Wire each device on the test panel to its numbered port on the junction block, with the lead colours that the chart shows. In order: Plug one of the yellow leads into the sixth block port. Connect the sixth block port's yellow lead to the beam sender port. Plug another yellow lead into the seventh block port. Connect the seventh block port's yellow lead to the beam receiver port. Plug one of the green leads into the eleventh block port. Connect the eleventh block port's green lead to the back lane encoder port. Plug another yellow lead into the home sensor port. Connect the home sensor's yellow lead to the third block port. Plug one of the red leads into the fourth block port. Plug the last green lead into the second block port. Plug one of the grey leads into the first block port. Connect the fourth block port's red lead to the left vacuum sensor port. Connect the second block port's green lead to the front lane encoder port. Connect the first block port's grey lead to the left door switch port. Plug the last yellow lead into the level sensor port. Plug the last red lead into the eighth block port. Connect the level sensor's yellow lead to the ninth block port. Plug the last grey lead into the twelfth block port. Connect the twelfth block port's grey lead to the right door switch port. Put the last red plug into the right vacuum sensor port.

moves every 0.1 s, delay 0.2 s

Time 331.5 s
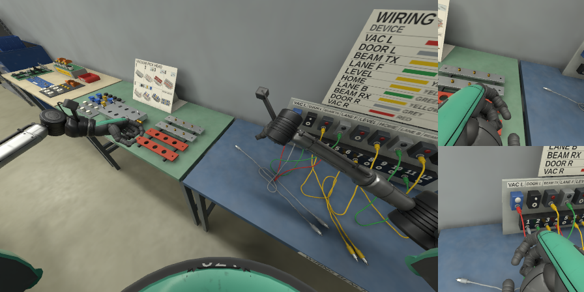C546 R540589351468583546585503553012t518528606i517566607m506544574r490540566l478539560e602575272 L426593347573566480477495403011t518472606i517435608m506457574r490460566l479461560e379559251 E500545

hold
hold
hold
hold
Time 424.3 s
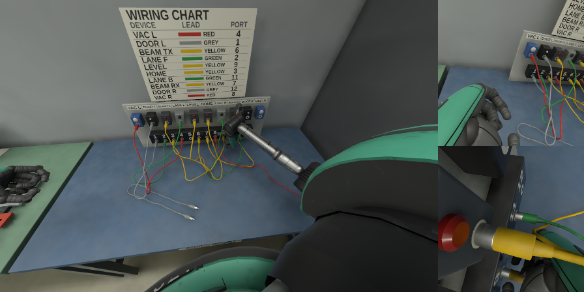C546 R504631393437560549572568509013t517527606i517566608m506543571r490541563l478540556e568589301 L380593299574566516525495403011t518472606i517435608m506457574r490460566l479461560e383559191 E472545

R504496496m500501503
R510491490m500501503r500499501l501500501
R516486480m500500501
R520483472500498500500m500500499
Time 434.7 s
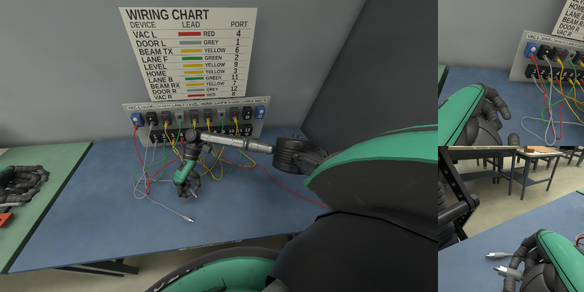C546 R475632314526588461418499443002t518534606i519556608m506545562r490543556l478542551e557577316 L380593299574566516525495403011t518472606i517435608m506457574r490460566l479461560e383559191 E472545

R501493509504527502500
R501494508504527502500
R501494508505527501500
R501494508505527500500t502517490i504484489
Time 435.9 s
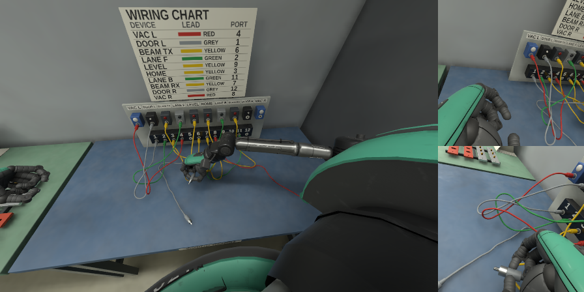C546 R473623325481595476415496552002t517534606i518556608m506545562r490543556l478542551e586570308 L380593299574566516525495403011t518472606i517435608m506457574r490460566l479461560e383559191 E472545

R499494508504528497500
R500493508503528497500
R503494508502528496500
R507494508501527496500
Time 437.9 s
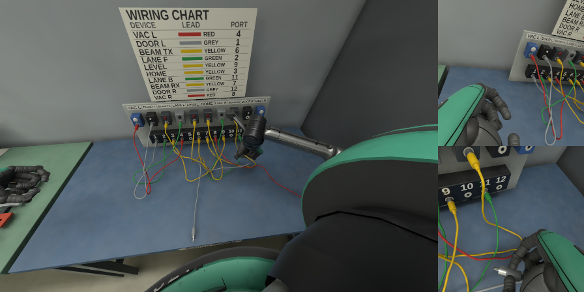C546 R525616348458591499572534560002t517534607i524556609m506545562r490543556l478542551e604566292 L380593299574566516525495403011t518472606i517435608m506457574r490460566l479461560e383559191 E472545

R531505517500524508500t503510495e510498484
R522511522504524508500t503511494e501509489
R510517528508523507500t502513493i501488493e493519495
R501521533511522506500t502514492i502487492l501500501e485525502
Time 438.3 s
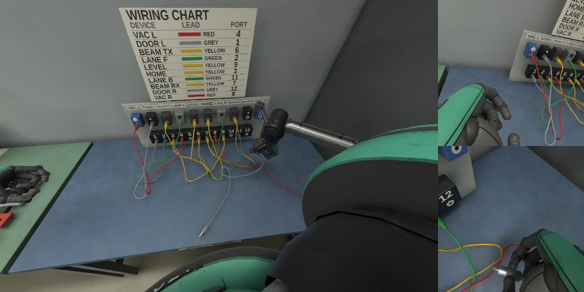C546 R539617354449585513584545531002t518534607i519556608m506545562r490543556l478542550e608564286 L379593299574566516525495403011t518472606i517435608m506457574r490460566l479461560e382559191 E472545

R496522535511519504500t502516491i500485490
R493521534510515503500t504518489i499483488
R493518533507510501500t504519488
R494515531503506500500
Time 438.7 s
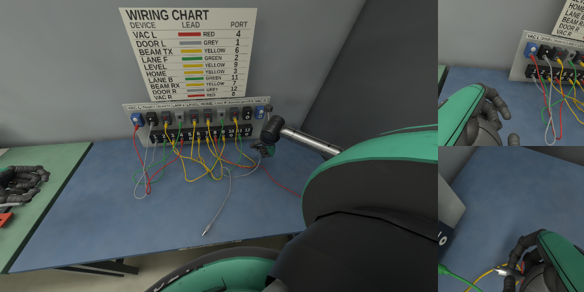C546 R540625369450577539586550512002t518534607i519556608m506545562r490544556l478542551e601575288 L380593299574566516525495403011t518472606i517435608m506457574r490460566l479461560e383559191 E472545

R495513530501504500500
R495511527
R496506517
R498502506
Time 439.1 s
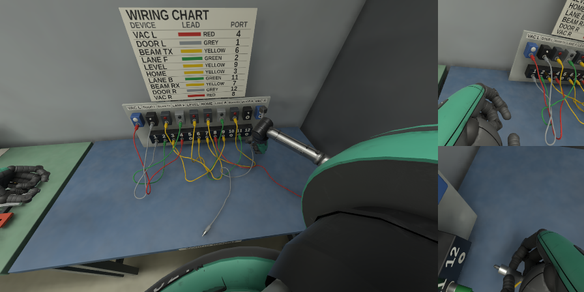C546 R538632382453575547586551506002t519534606i518556608m506545562r490544556l478542551e591581293 L380593299574566516525495403011t518472606i517435608m506457574r490460566l479461560e383559191 E472545

Rt501517491i503484490
R500499500t501512494i503488493l500500499
R500499502t501508496i502492495m500500499
R499500509501497499500
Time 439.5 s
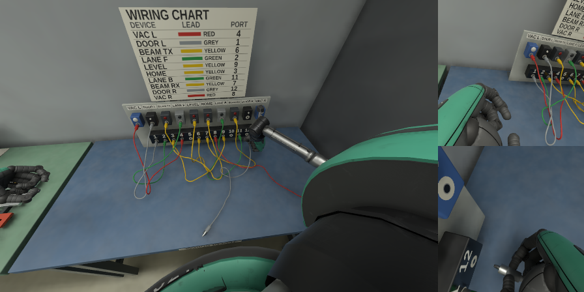C546 R537633385453575547586550506002t519534606i519556608m506545562r490544556l478542551e589582294 L380593299574566516525495403011t518472606i517435608m506457574r490460566l479461560e383559191 E472545

R498500516502494499500
R498500516502494499500t500509496i501491495m500500501l500500501
R499499512t500510495i501490494
R499499508
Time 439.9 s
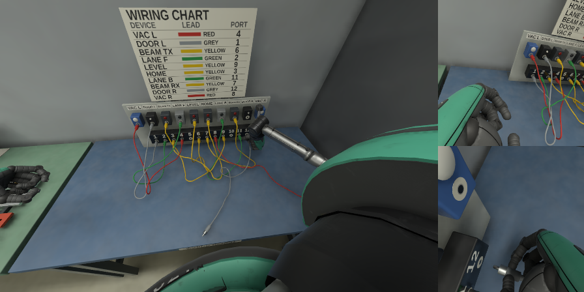C546 R536633390451574546586549512002t519534606i520557609m506545562r490543556l478542550e587582296 L380593299574566516525495403011t518472606i517435608m506457574r490460566l479461560e383559191 E472545

R499499506
R500500505
R500500504
R500499503
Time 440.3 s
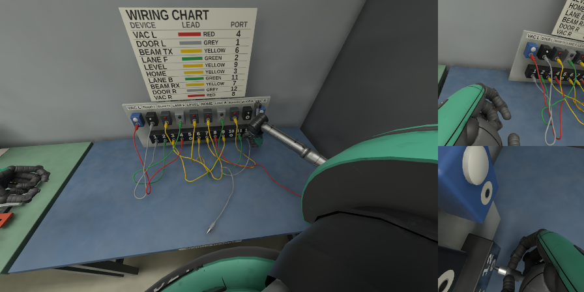C546 R536633393451574545586549513002t519534606i520557609m506545563r490544556l478542551e585582298 L380593299574566516525495403011t518472606i517435608m506457574r490460566l479461560e383559191 E472545

Rt501511495i501488493
Rt502513493i502486491
Rt502515492i502484490
Rt502517491i503483489
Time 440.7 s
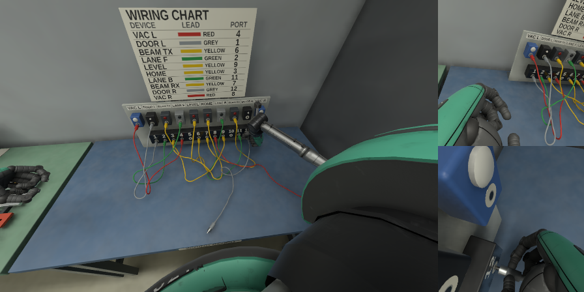C546 R536633394451574545586549513002t518534606i520557609m506545563r490544556l478542551e585582298 L379593299574566516525495403011t518472606i517435608m506457574r490460566l479461560e382559191 E472545

Rt502518489i504482488
hold
R500498502
R500496504
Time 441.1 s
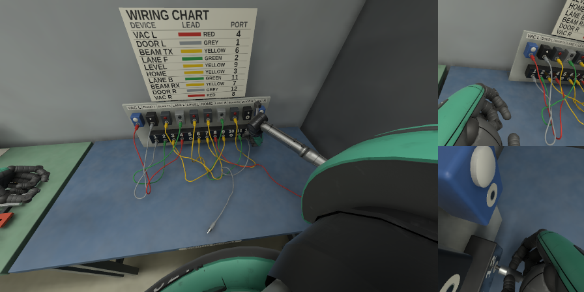C546 R536633394451574545586549513002t518534606i518557608m506545563r490544556l478542551e585582298 L380593299574566516525495403011t518472606i517435608m506457574r490460566l479461560e383559191 E472545

R500495507
R500495509
R499495510
R498496511
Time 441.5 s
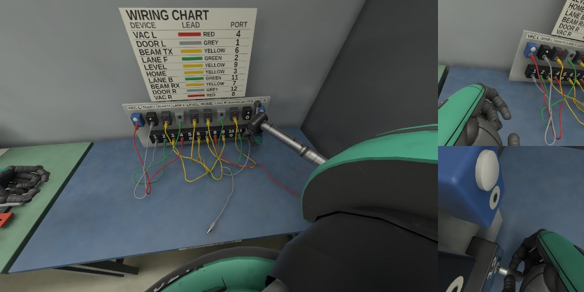C546 R536632395451575545586549513002t517535606i518557608m506545563r490544556l478542551e584582299 L380593299574566516525495403011t518472606i517435608m506457574r490460566l479461560e382559191 E472545

R498497510
hold
R499497504
R500498500e505496500
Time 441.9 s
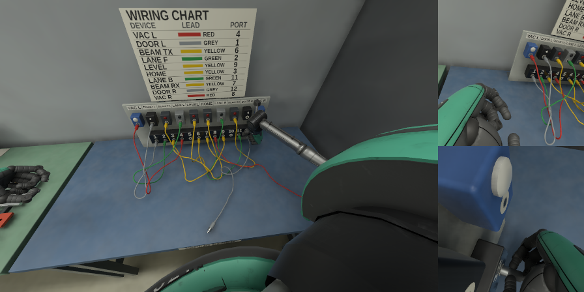C546 R536632397451575545586549513002t517535606i518557609m506545563r490544556l478542551e583582301 L380593299574566516525495403011t518472606i517435608m506457574r490460566l479461560e382559192 E472545

R500498499
hold
hold
Rt503516491i504483488
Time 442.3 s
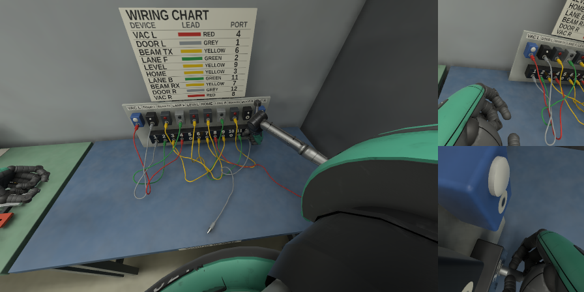C546 R536632396451574545586549513002t517535606i518557609m506545563r490544556l478542551e584581299 L379593299574566516525495403011t518472606i517435608m506457574r490460566l479461560e382559191 E472545

R500498500t502507496i502492495
Rt500499500i500499500
Ri500501500
Rt499498500i499502500
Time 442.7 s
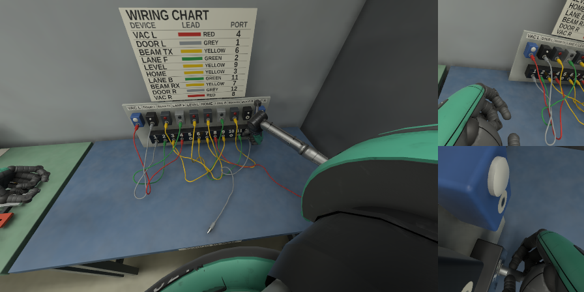C546 R536632396451574545586549513002t518534606i519557609m506545563r490544556l478542551e584581300 L380593299574566516525495403011t518472606i517435608m506457574r490460566l479461560e382559191 E472545

Rt500497500i500502499
Rt500496500i500503499
Rt500495500i499508499m500499505r500498504l501498502
Rt500498500i499506499m500499506r500499503l500499503
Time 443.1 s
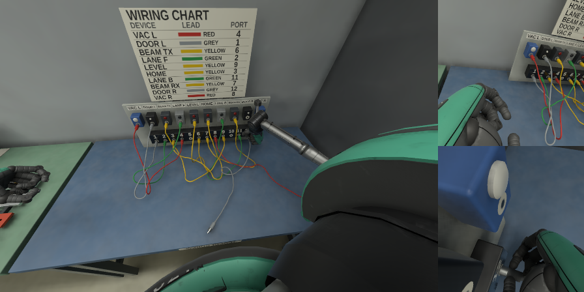C546 R536631396451574546586549513006t517531606i518560609m506545563r490544556l478542551e585581300 L380593299574566516525495403011t518472606i517435608m506457574r490460566l479461560e383559191 E472545

Rt500499500i500503499m500500506r500498506l501498505
Rm500500506r500499504
Ri500499500m500499505r500500504
Rr500500502l500500502
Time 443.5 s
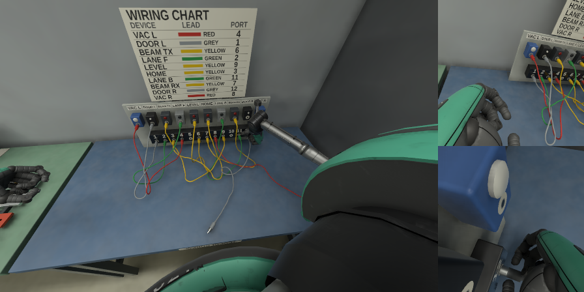C546 R536631396451574546586549513012t517528606i517566607m506544569r490541561l478540555e585581300 L380593299574566516525495403011t518472606i517435608m506457574r490460566l479461560e383559191 E472545

R502497498m500500502r500500502
R504493495r500500502l500500502
R509487487r500500502
R513482478r500499501l501500501
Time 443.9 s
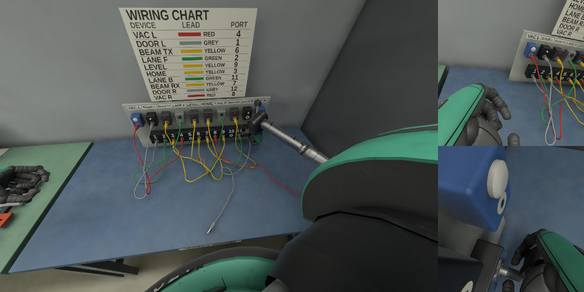C546 R537631395451574546586549513012t517528606i517566608m506543574r490541564l478539558e586580299 L380593299574566516525495403011t518472606i517435608m506457574r490460566l479461560e383559191 E472545

R515476472500498499500r500499501
R513471471500495499500l500500501
R508464476500488498500
R502458483501481497500e528463494
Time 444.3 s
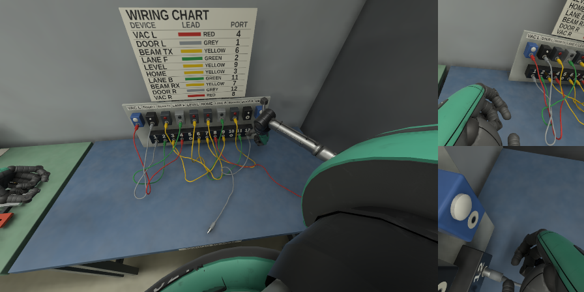C546 R542623386451575545586548515012t517528606i517566608m506544574r490540566l479539559e598574293 L379593299574566516525495403011t518472606i517435608m506457574r490460566l479461560e383559191 E472545

R497454488502475496500
R494454489503473495500
R491461486504472496500
R489470482504472497500
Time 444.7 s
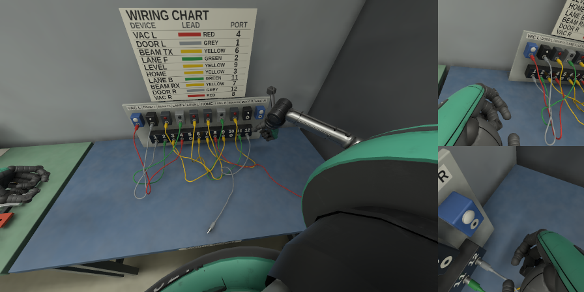C546 R542606378444576532581543540012t517528606i517566608m506544574r490540566l478539560e608560290 L380593299574566516525495403011t518472606i517435608m506457574r490460566l479461560e383559191 E472545

R486483477505472498500
R484494473507473499500
R482506468508473501500
R481515464508473502500
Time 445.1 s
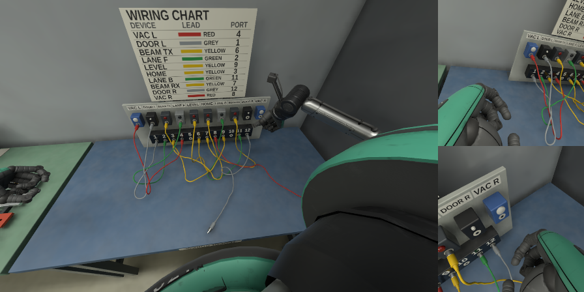C546 R537595369438577514560535571012t517528606i517566608m506544574r490540566l478539560e610563282 L380593299574566516525495403011t518472606i517435608m506457574r490460566l479461560e383559191 E472545

R479520461508473504500
R478522460508473505500e502508464
R478522460507473505500e504500470
R477522461506473506500e504497478
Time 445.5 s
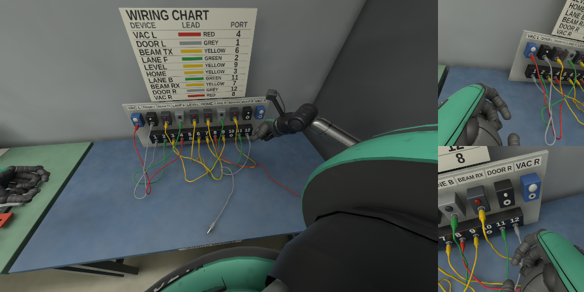C546 R528601353433574498527527592012t517528606i517566608m506544574r490540566l478539560e611570266 L380593299574566516525495403011t518472606i517435608m506457574r490460566l479461560e383559191 E472545

R477522461506473507500e505493485
R477523461505473508500
R477523460504473508500
R477522460504474508500
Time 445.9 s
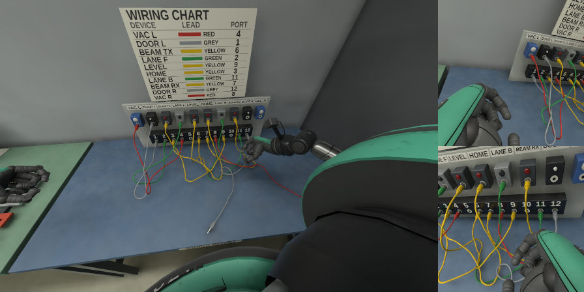C546 R519609336432570479488518598012t517528606i517566608m506544574r490540566l478539560e613567259 L380593299574566516525495403011t518472606i517435608m506457574r490460566l479461560e383559191 E472545

R477522461503474509500
R476522461502474509500
R477520463503475506500
R479517465504477502500
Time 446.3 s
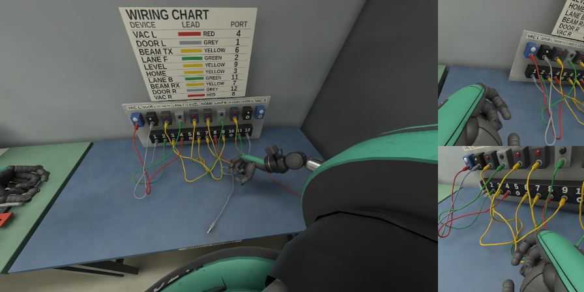C546 R510619319436564458452509587012t517528606i517566608m506544574r490540566l478539560e613568263 L380593299574566516525495403011t518472606i517435608m506457574r490460566l479461560e383559191 E472545

R482512470508481496500
R485508475513485491500
R488509480514489489500
R490513484513492490500
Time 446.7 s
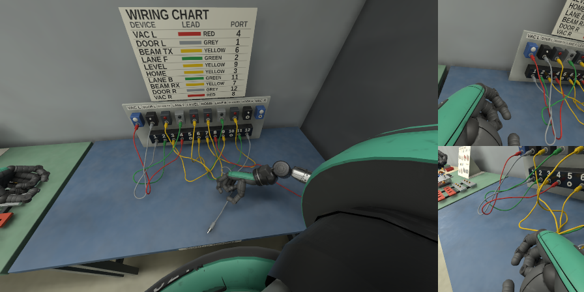C546 R502625305451569447428502569012t517528606i517566608m506544574r490540566l478539560e611570269 L380593299574566516525495403011t518472606i517435608m506457574r490460566l479461560e383559191 E472545

R492520489510495493500
R494527491
R497523494502499499500
R499511497
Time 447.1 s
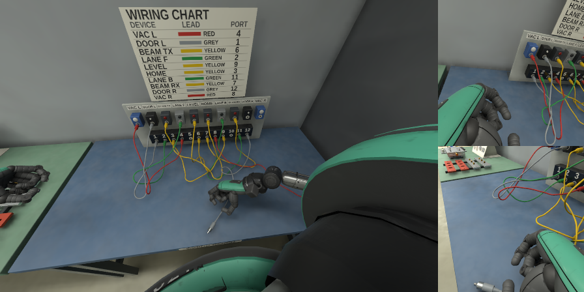C546 R498632299465582455421500562012t517528606i517566608m506544574r490540566l478539560e608573271 L380593299574566516525495403011t518472606i517435608m506457574r490460566l479461560e383559191 E472545

hold
hold
R494507492500499500500
R489514484500498500500
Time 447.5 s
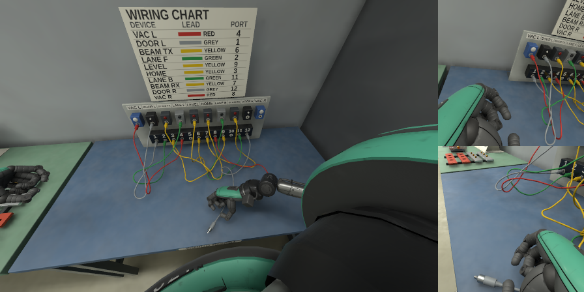C546 R498637298465583456421500561012t517528606i517566608m506544574r490540566l478539560e608575270 L380593299574566516525495403011t518472606i517435608m506457574r490460566l479461560e383559191 E472545

R486517481500497500500
R487516482
R491516487500498500500
R496515493
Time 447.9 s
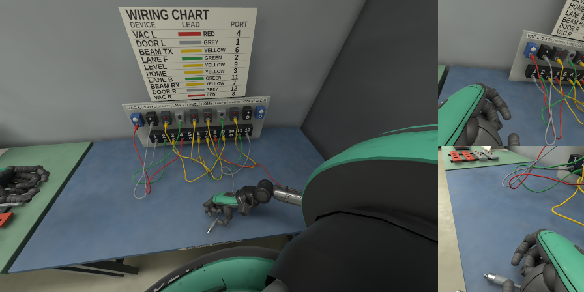C546 R493642292467583455419500559012t517528606i517566608m506544574r490540566l478539560e603581267 L380593299574566516525495403011t518472606i517435608m506457574r490460566l479461560e383559191 E472545

R499513498
R500512499
R500507500
hold
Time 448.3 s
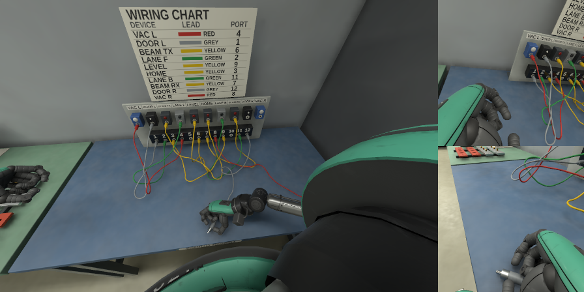C546 R491648289467583454418499558012t517528606i517566608m506544574r490540566l478539560e601584266 L380593299574566516525495403011t518472606i517435608m506457574r490460566l479461560e383559191 E472545

Ri501495500
hold
Ri501495500
Ri500495500
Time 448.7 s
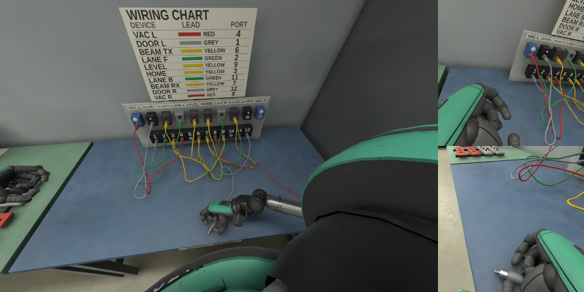C546 R491649289467583455418499558011t518528606i518563608m506544573r490540565l478539560e601584266 L380593299574566516525495403011t518472606i517435608m506457574r490460566l479461560e383559191 E472545

Ri500495500
Ri501495500
Ri501495500
Ri501495500
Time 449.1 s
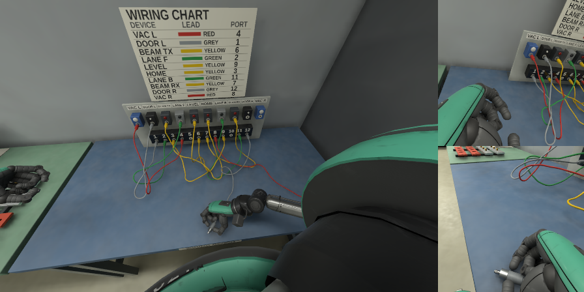C546 R491649289467583455418499558008t518528606i518557608m506544573r490540566l478539560e601584266 L380593299574566516525495403011t518472606i517435608m506457574r490460566l479461560e383559191 E472545

Ri500495499
Rt500504499i500497498
Rt501512496i502491494m500500499r500501498l500500498
Rt501518492i503485489m500500497r500500497l501500497
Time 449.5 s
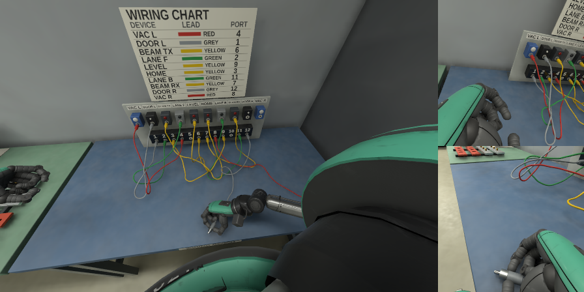C546 R491649289467583455418499558006t518528606i519553608m506544573r490540565l478539560e601584266 L380593299574566516525495403011t518472606i517435608m506457574r490460566l479461560e383559191 E472545

Rt501519490i504482487
Rt501519489m500500497r500500497l501501497
Ri504481487m500500497
R500504499499500499500m500500497r500500497l500500498
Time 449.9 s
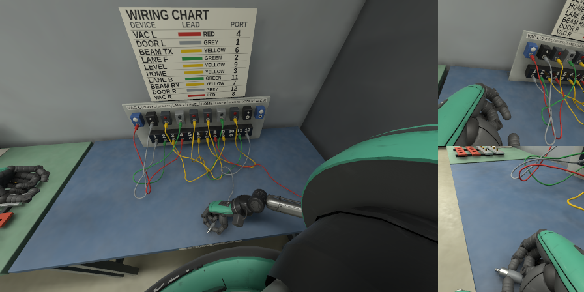C546 R491649289467583455418499558002t519532607i519554608m506544570r490540563l479539557e601584266 L380593299574566516525495403011t518472606i517435608m506457574r490460566l479461560e382559191 E472545

R500502499i504480486m500500497r500500497l500500498
R500498499
R500491499t501518489m500500497r500501497l500501498
R500483500
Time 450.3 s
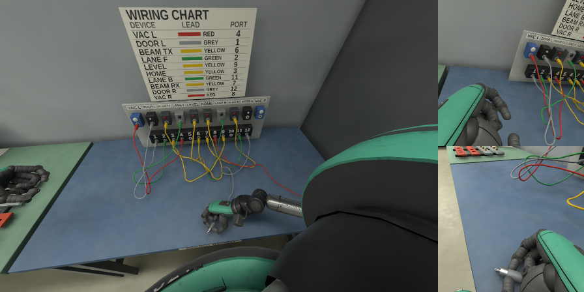C546 R492649289467583455418499558002t519532607i519554609m507544566r491540559l479540554e601583266 L380593299574566516525495403011t518472606i517435608m506457574r490460566l479461560e382559191 E472545

R500476501
R501472500t502519488m500501498r499501499l500501498
R500476500
R500488500
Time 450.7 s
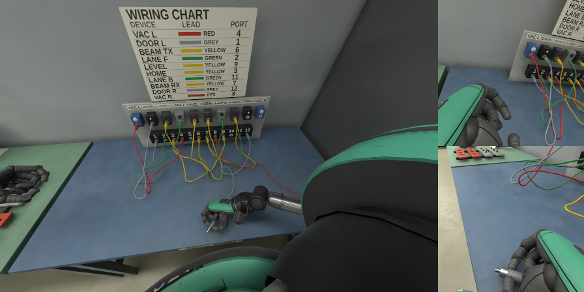C546 R492641289467583454418500558002t518533607i519554609m507544564r491541557l479541552e604581267 L380593299574566516525495403011t518472606i517435608m506457574r490460566l479461560e383559191 E472545

hold
hold
R502488519500504500500e500499502
R504477538500508500500
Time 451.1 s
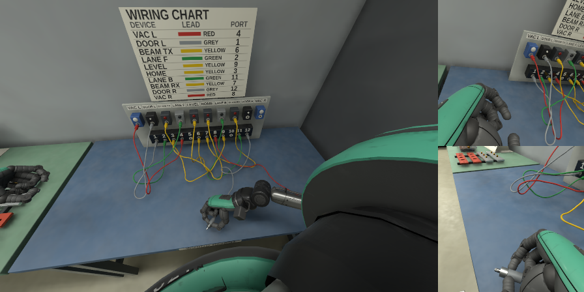C546 R492636289468583454418500558002t518533607i519555610m507545562r490542556l478542551e604580267 L380593299574566516525495403011t518472606i517435608m506457574r490460566l479461560e383559191 E472545

R504471547501510500500
R504472548501510500500
R504472547500510500500i505479484r500501499
R505472546500511499500
